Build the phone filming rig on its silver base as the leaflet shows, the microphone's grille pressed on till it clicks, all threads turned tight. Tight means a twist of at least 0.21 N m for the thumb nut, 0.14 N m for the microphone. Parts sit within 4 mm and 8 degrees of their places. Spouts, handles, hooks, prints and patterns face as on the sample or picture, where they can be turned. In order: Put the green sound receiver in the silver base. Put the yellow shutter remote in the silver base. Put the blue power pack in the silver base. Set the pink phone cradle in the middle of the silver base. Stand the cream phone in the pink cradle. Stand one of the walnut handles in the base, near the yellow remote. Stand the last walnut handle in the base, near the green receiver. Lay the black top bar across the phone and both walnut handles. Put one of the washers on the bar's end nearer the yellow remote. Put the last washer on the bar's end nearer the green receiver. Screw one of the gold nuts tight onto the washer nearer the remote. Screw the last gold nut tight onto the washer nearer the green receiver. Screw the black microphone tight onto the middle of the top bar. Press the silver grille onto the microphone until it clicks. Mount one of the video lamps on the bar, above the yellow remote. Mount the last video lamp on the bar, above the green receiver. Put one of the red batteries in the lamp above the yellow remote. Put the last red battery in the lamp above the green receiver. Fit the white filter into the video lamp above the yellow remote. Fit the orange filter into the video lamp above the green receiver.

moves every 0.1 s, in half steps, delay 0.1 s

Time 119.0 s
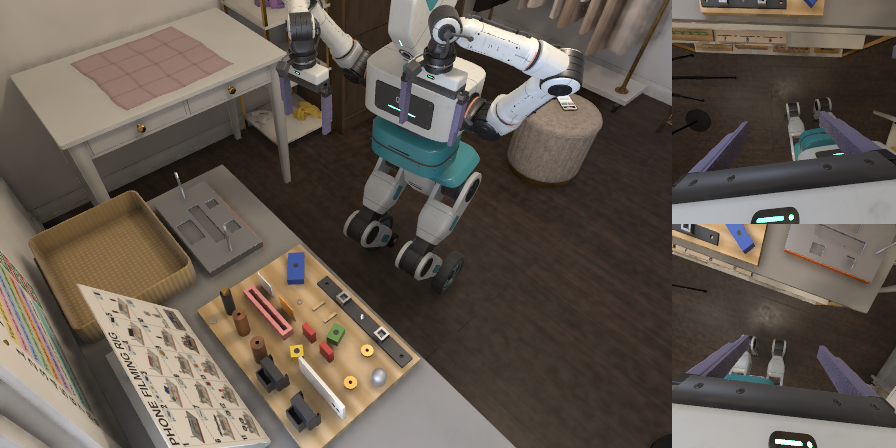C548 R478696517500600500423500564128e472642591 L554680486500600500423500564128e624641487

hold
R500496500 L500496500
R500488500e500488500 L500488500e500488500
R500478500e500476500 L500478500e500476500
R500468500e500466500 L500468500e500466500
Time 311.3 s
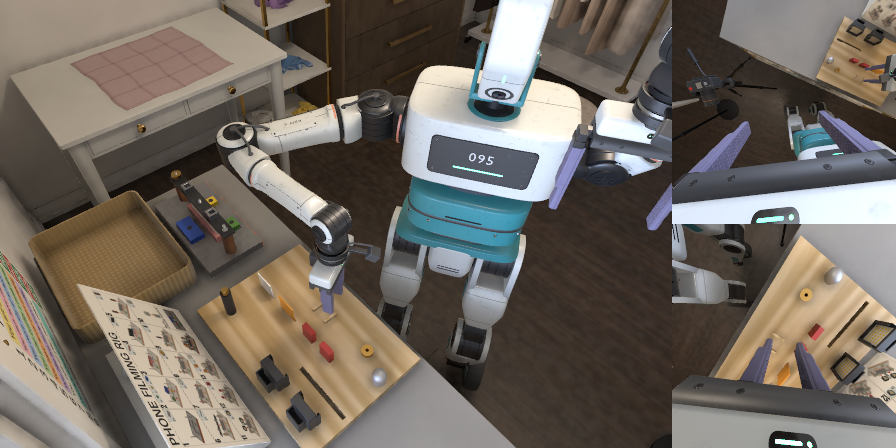C548 R500732393500600501468501405043e448664444 L600633372500600500405500531128e664593399

R564516440499464499500
R556526446499468499500
R543542458497474500500
R529550472499482501500
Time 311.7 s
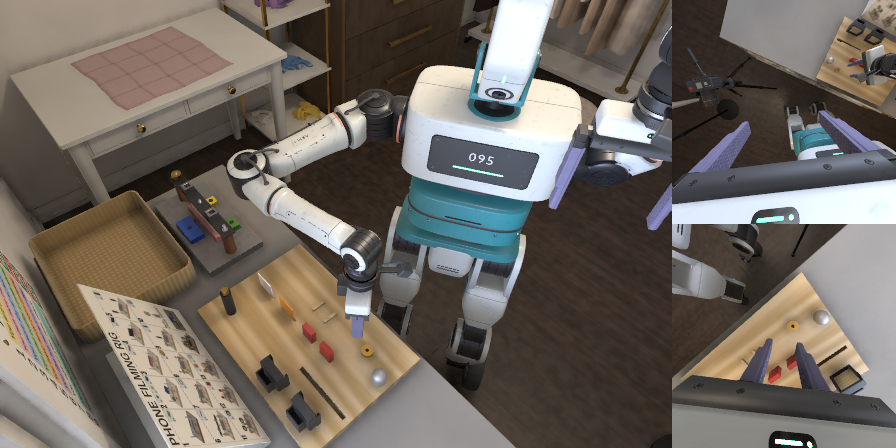C548 R512736382500600501491501400043e455667431 L600633372500600500405500531128e664593399

R516552485
R507546493499496499500
R501538499
R500526500
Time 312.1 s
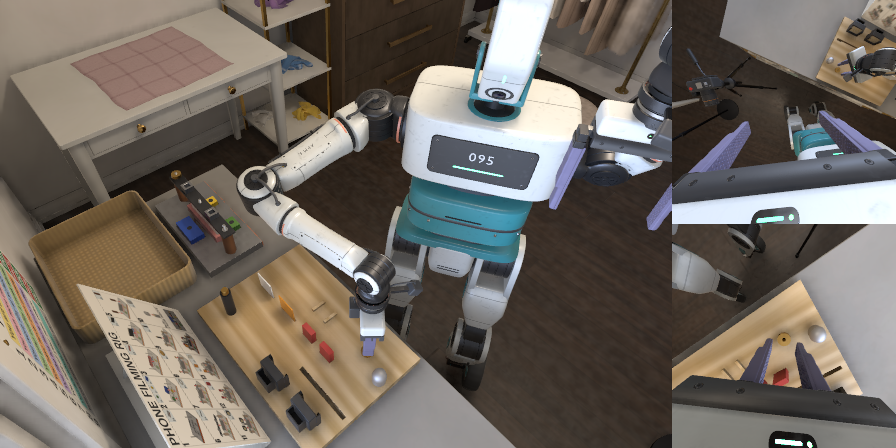C548 R516748378500600500501500400043e459673426 L600633372500600500405500531128e664593399

hold
R500502500
hold
hold
hold
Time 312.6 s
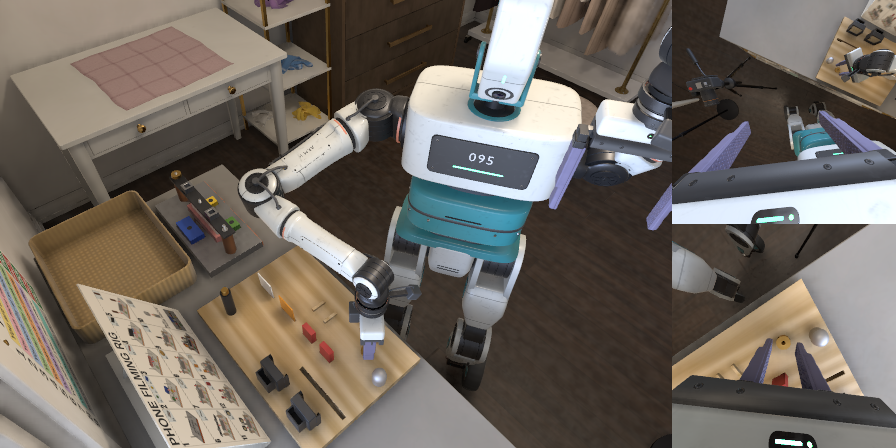C548 R516750378500600500500500400043e459674427 L600633372500600500405500531128e664593399

R499510501
R499522501
R499528501
R501526501e504504499
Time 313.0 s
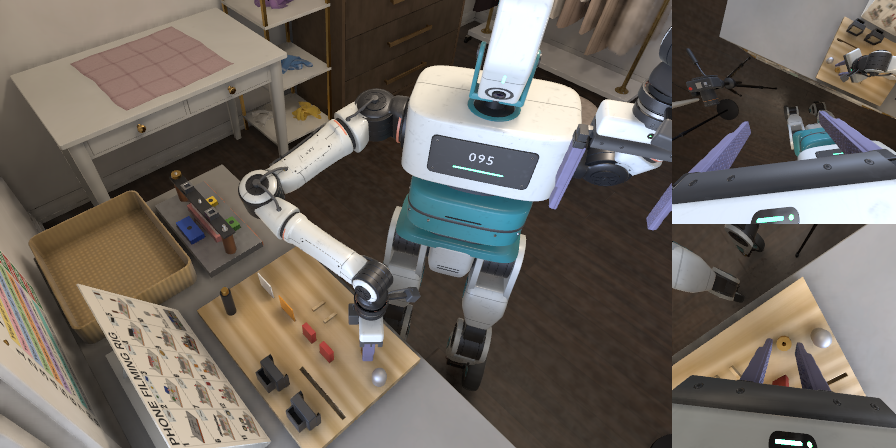C548 R516754378500600500500500400043e459675427 L600633372500600500405500531128e664593399

R501522501
R500520500
R500512500
hold
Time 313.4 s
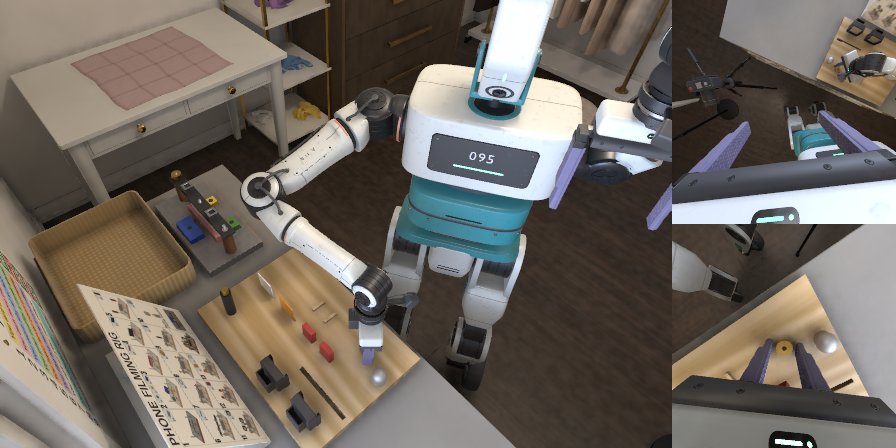C548 R516758379500600500500500400043e460677427 L600633372500600500405500531128e664593399

hold
R500500500500500500480
hold
hold
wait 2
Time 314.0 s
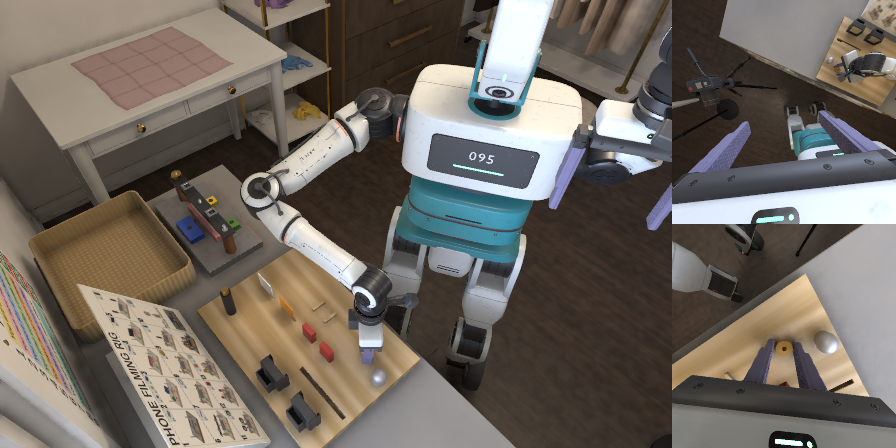C548 R516758379500600500500500400029e460677427 L600633372500600500405500531128e664593399

hold
hold
R501500499500500500490
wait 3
R500486500
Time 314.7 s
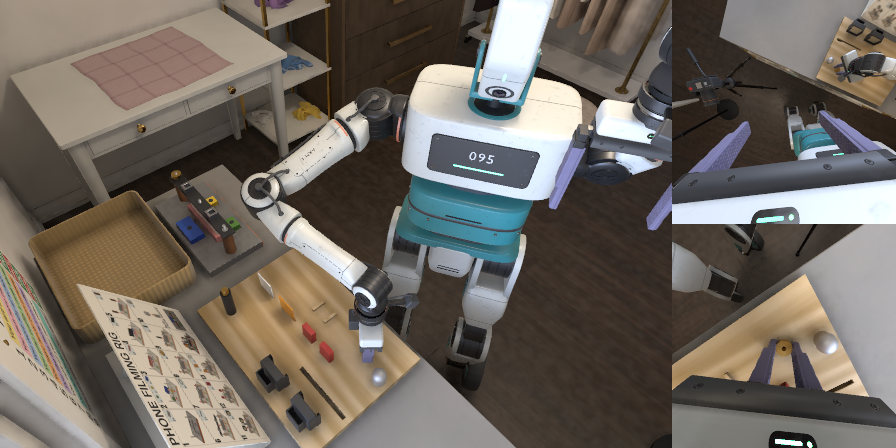C548 R516758378500600500500500400029e460677427 L600633372500600500405500531128e664593399

R499470501
R489450508500492500500
R480440517500484500500
R469448528500474500500
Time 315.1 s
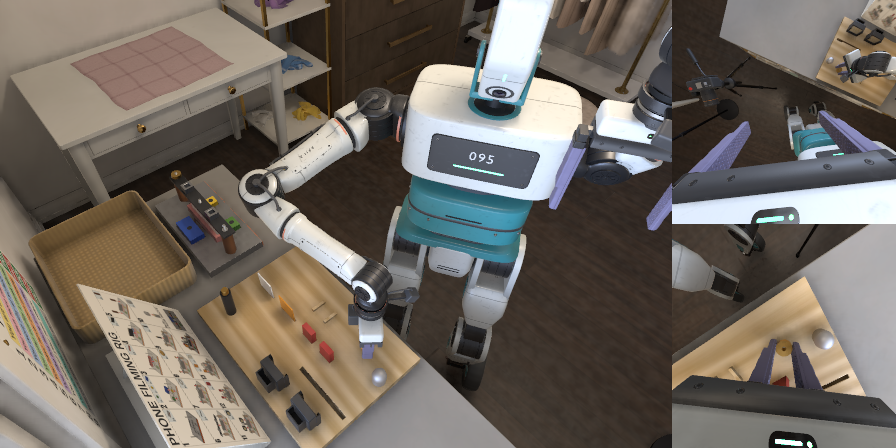C548 R515750380500600500505500400029e457672429 L600633372500600500405500531128e664593399

R460464533500466500500
R457478536501464501500
R457484536501464501500
R456488538503464500500
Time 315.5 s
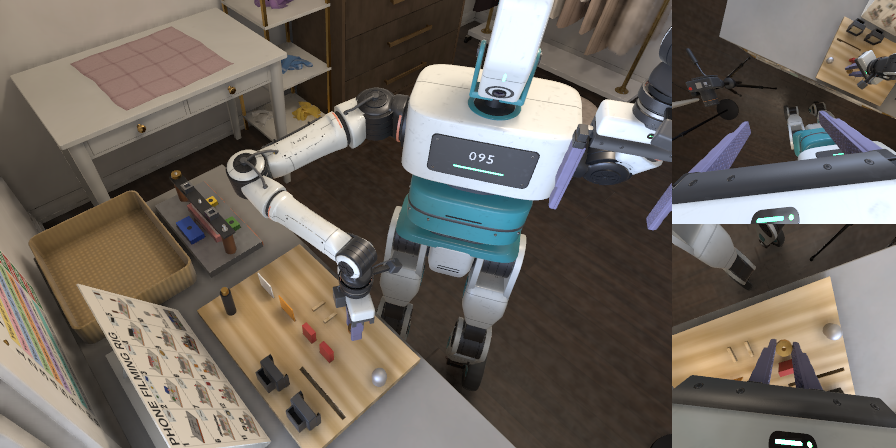C548 R506743387500600500529500404029e450668440 L600633372500600500405500531128e664593399

R456488538501464499500
R457486536500464500500
R457486536500464500500
R457486536501462501500
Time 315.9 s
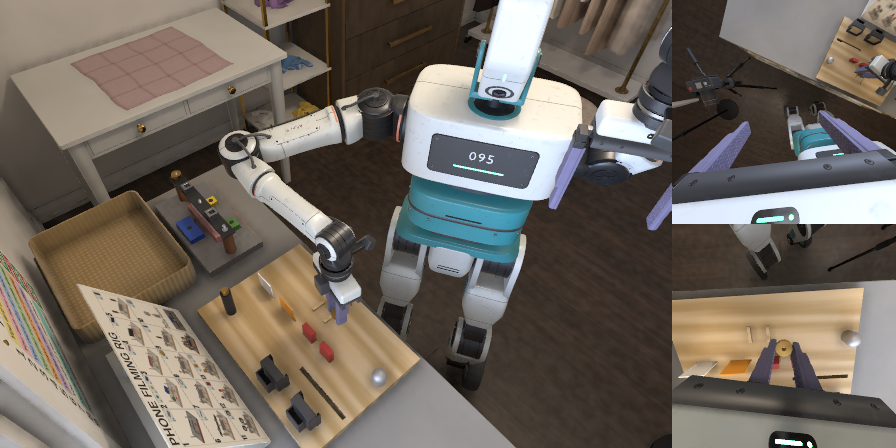C548 R496740395500600500554500416029e446665453 L600633372500600500405500531128e664593399

R456486535501462501500
R457486536500464500500
R457488536500464500500
R457488536500462500500
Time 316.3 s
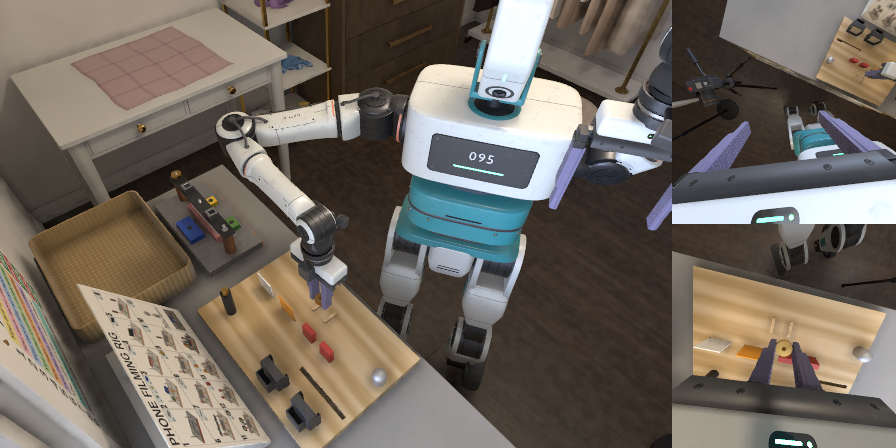C548 R487737403500600500576500435029e443662466 L600633372500600500405500531128e664593399

R456486538500462500500
R456486538501464501500
R457486536501464501500
R457486536500464500500
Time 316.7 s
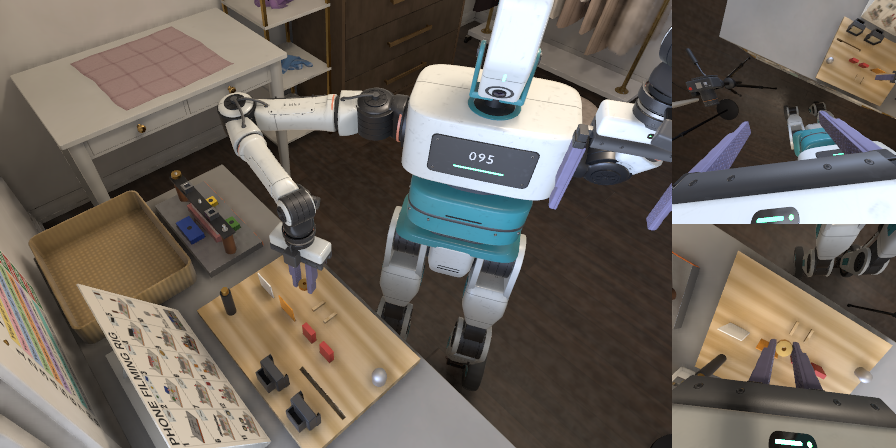C548 R477734411500600500591500459029e443659480 L600633372500600500405500531128e664593399

R457488536500464500500
R457488536501462501500
R456486538501462501500
R456486538500464500500
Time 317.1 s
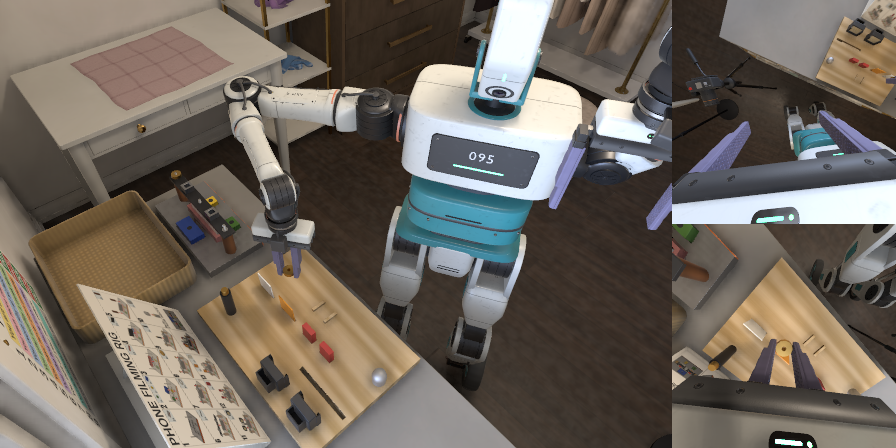C548 R468731419500600500599500486029e446656492 L600633372500600500405500531128e664593399

R457486536500464500500
R457486536501462501500e515498541
R457488536501462501500e515502541
R457486536501462499500
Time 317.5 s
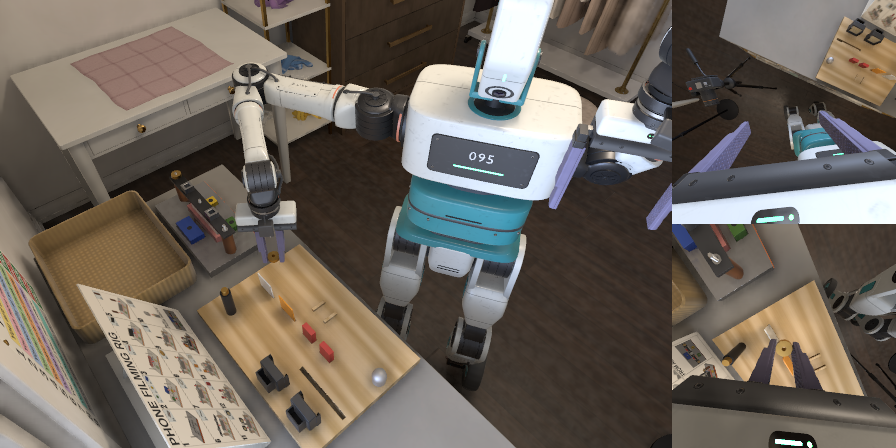C548 R458728427500600500599500514029e450656503 L600633372500600500405500531128e664593399

R456486538501464499500
R457488536500464500500
R457486536500462500500
R457486536501462501500
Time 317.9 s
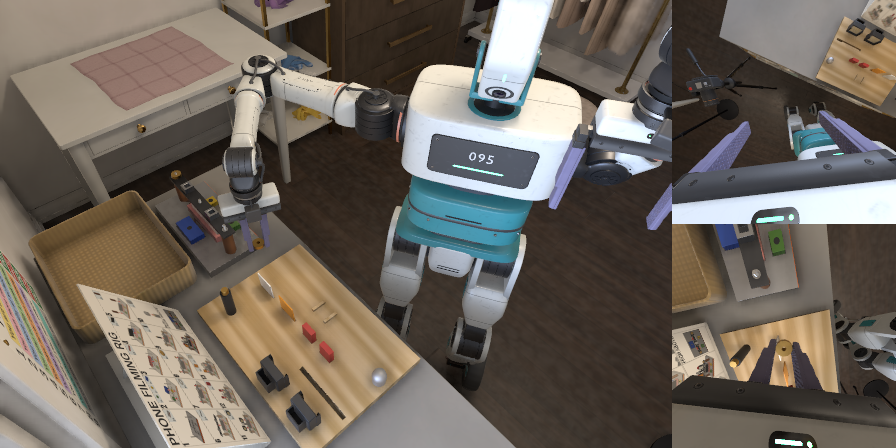C548 R448725435501600500591500541029e454654511 L600633372500600500405500531128e664593399

R456486535501464501500
R456486535500464500500
R457486536500462500500e515508524
R459488538500462500500e515506521
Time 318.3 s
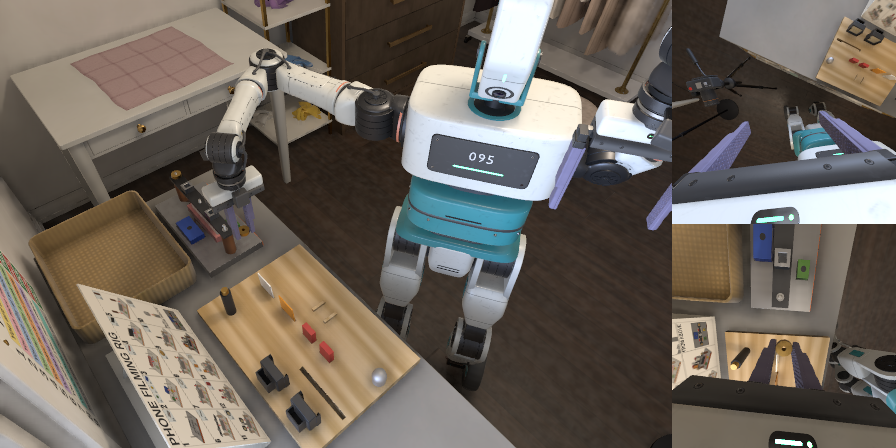C548 R438722443501600500577500564029e458655517 L600633372500600500405500531128e664593399

R456488538501464501500e513498516
R456492538501464501500e511496514
R459500535500464500500e510502513
R466518528500470500500
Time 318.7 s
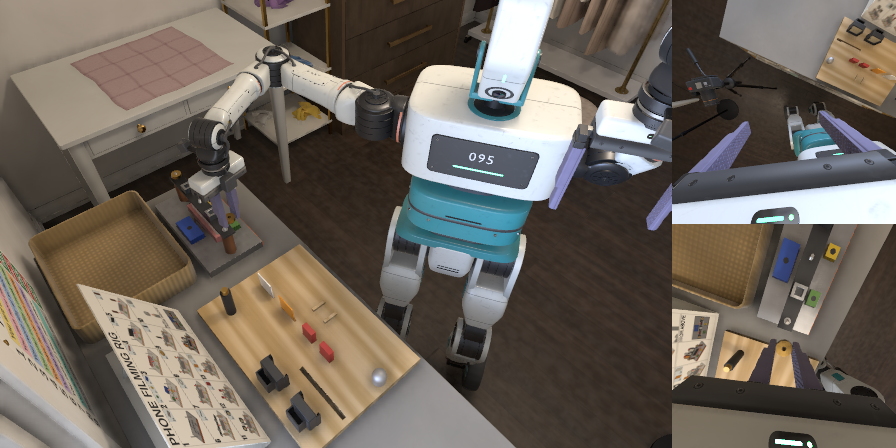C548 R430720450500600500559500581029e460654519 L600633372500600500405500531128e664593399

R474536522501478501500
R486538511500488503500
R494532503
R499518501500498500500
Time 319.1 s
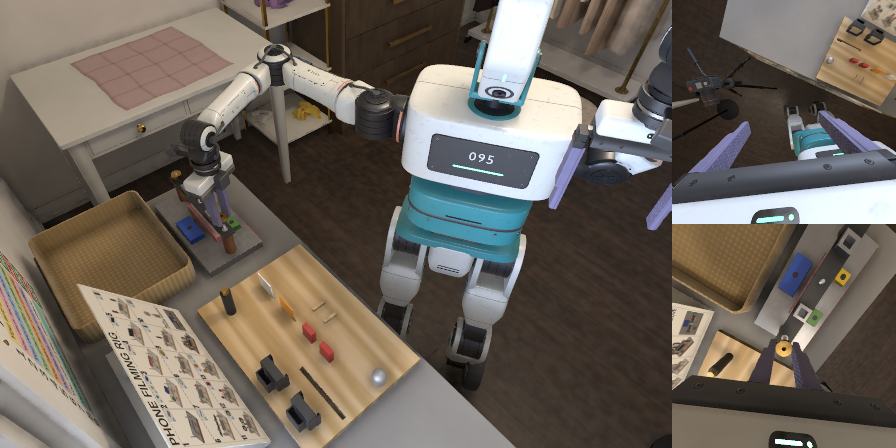C548 R424727455500600500544500590029e461654521 L600633372500600500405500531128e664593399

hold
hold
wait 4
R500502500
R501506501
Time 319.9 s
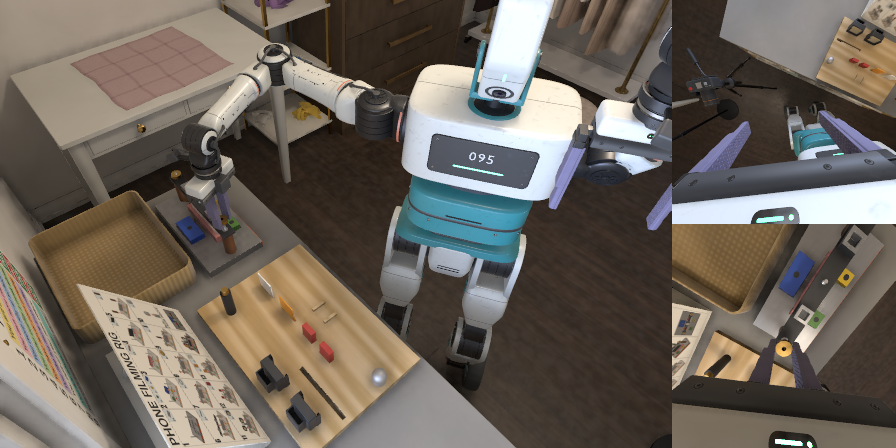C548 R424729455500600500543500590029e461654520 L600633372500600500405500531128e664593399

R501508501
R501508501
R500510500
R500510500
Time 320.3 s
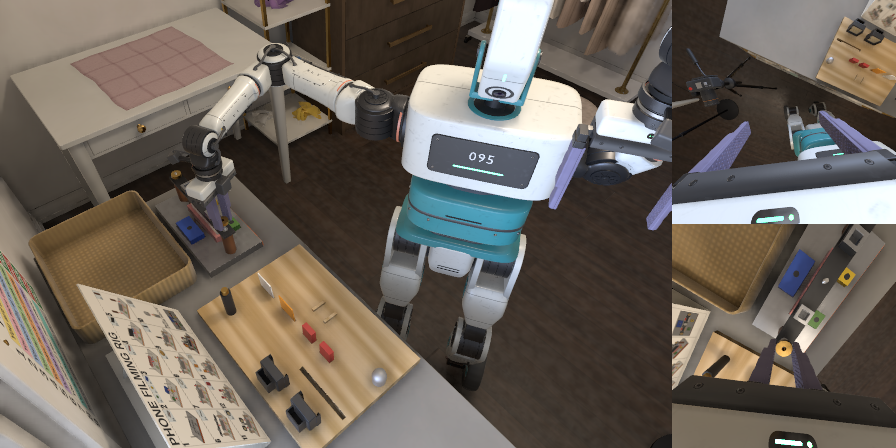C548 R424730455500600500543500590029e461654520 L600633372500600500405500531128e664593399

R500508500
R500508500
R500508500
R500508500
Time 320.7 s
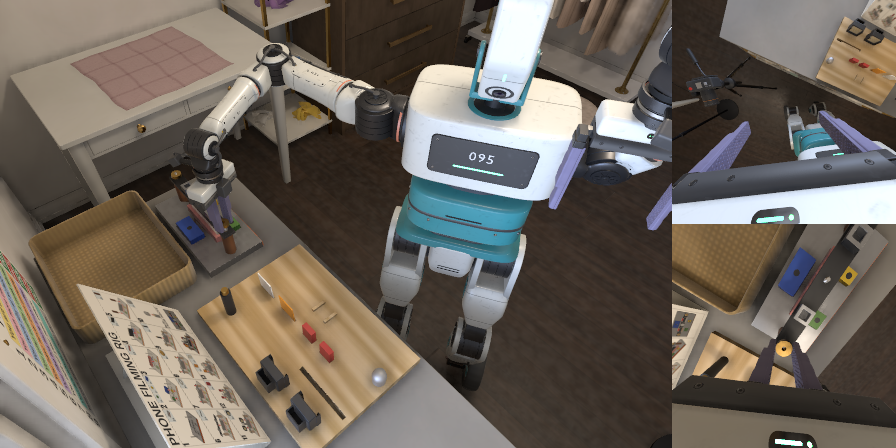C548 R424733455500600500543500590029e461654520 L600633372500600500405500531128e664593399

R500508500
R500510500
hold
hold
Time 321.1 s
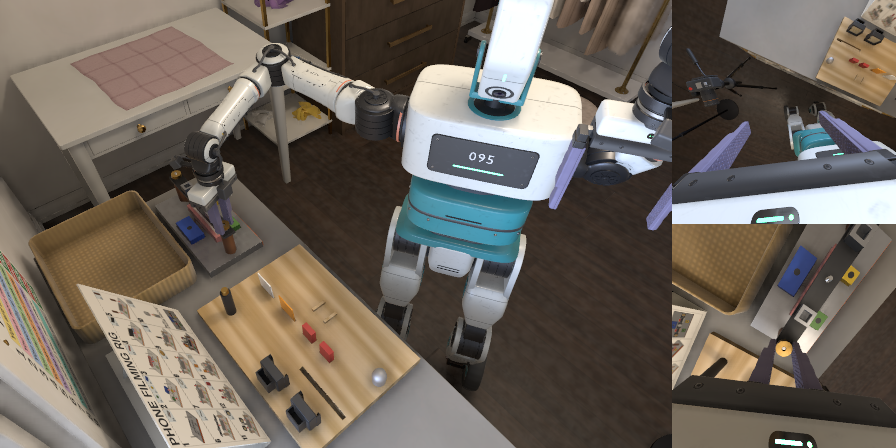C548 R424734455500600500543500590029e460654520 L600633372500600500405500531128e664593399

R500502500500546500500e500504500
R500502500500592500500
R500502500500606500500e501504504
R500502500500608500500
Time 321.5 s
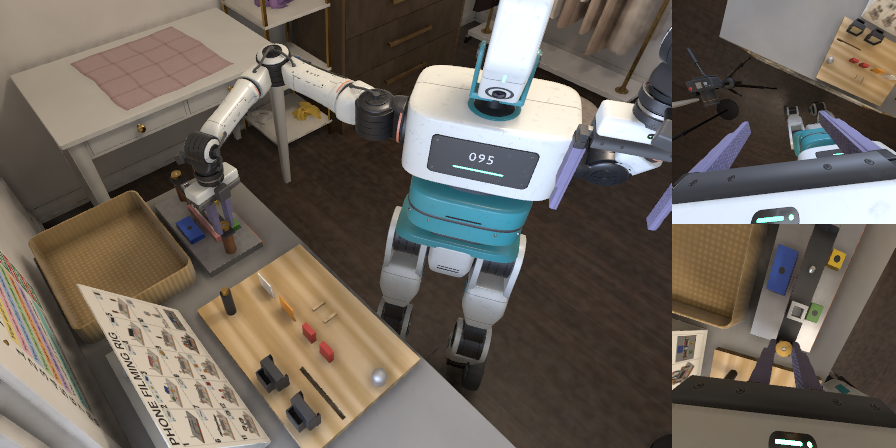C548 R424734455500600500577500563029e460654520 L600633372500600500405500531128e664593399

R500502500500608500500
R501502501500608500500e501504501
R501502501500608500500
R501502501500608500500
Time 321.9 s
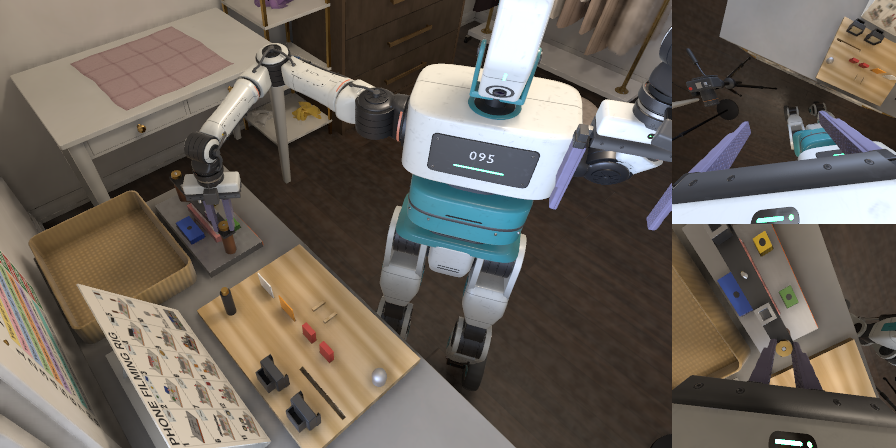C548 R424734455500600500599500487029e460655520 L600633372500600500405500531128e664593399

R501502501500608500500e499502499
R501502501500608500500
R501502501500608500500
R503502500500608500500e499504499
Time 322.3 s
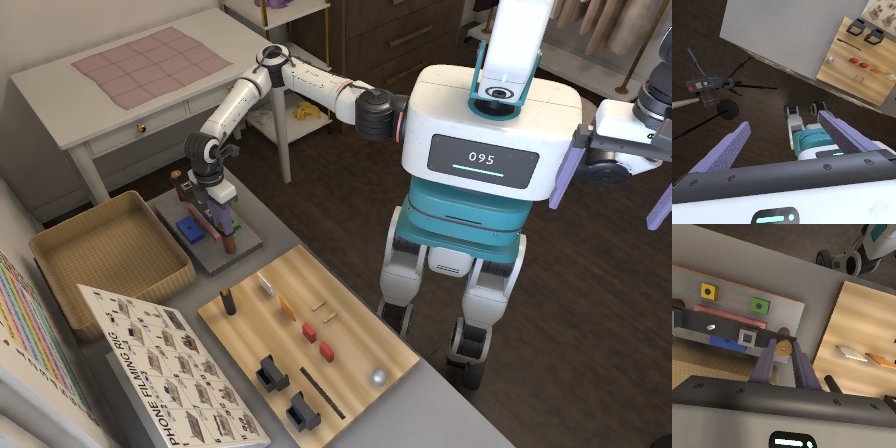C548 R424734455500600500558500419029e460654520 L600633372500600500405500531128e664593399

R503502500500608500500
R503500500500608500500
R503500500500608500500e499504499
R503500500500606500500
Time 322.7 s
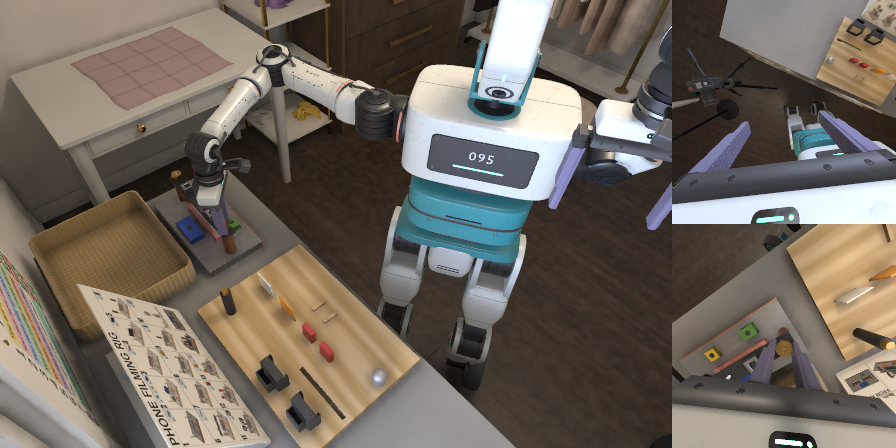C548 R424734455500600500480500402029e461655520 L599633372500600500405500531128e664593399

R503500500500606500500
R503500500500608500500e499502499
R501500499500608500500
R501500499500608500500
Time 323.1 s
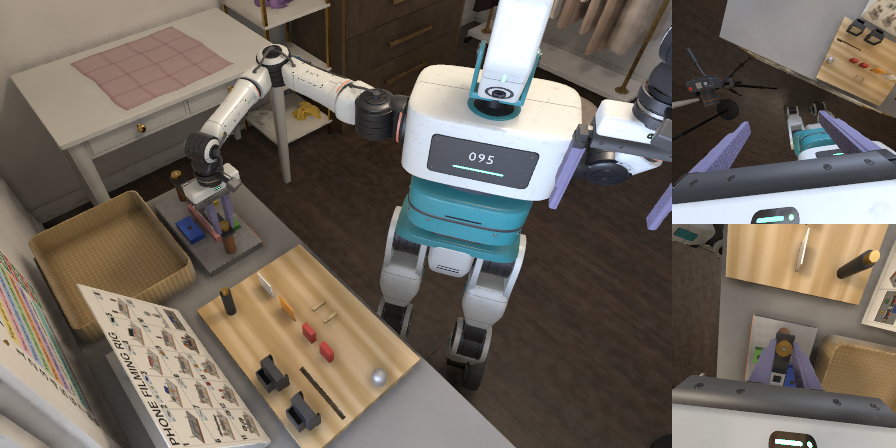C548 R424735456500600500415500447029e461655520 L600633372500600500405500531128e664593399

R501500499500608500500e499500499
R501500499500600500500
R501500499500562500500
R501500499500522500500
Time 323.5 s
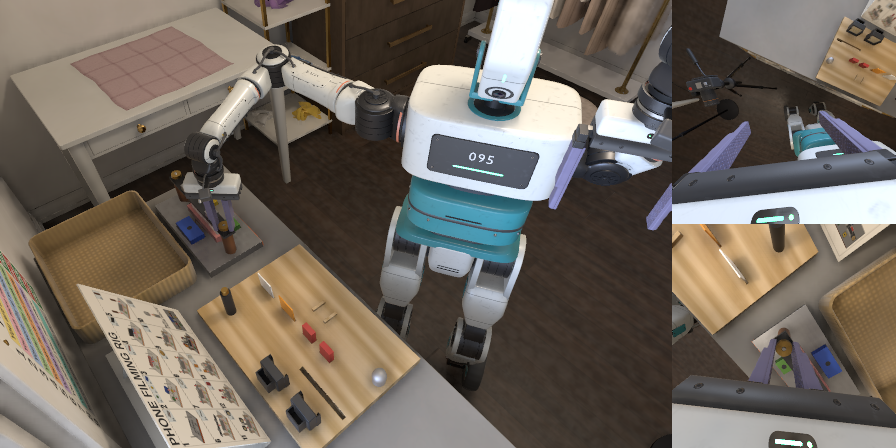C548 R424735456500600500402500519029e460654520 L600633372500600500405500531128e664593399

hold
hold
R501500499500500500510
R501500499500500500507
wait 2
